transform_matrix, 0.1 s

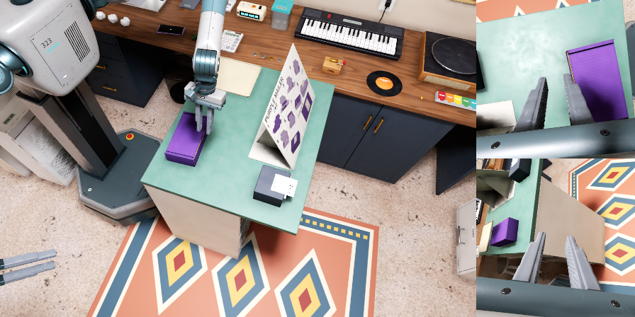R 414 -572 193, 50 66 -56, 0 -65 -76, 32. L 611 10 204, 1 -24 -97, -100 -6 1, 26. Base. Camera 973 -535 1101, -20 46 -86, 92 40 1
right matrix: 0.867 0.001 0.498 0.414 -0.379 -0.647 0.662 -0.572 0.323 -0.762 -0.561 0.193; gripper: 0.032
left matrix: 0.057 -0.998 0.008 0.611 -0.968 -0.057 -0.243 0.010 0.243 0.006 -0.970 0.204; gripper: 0.026
base: 0.000 0.000 0.000

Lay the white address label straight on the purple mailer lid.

right matrix: 0.867 0.002 0.498 0.414 -0.379 -0.646 0.662 -0.573 0.323 -0.763 -0.560 0.193
left matrix: 0.057 -0.998 0.009 0.610 -0.969 -0.057 -0.241 0.009 0.241 0.005 -0.970 0.205
base: -0.003 -0.018 0.036
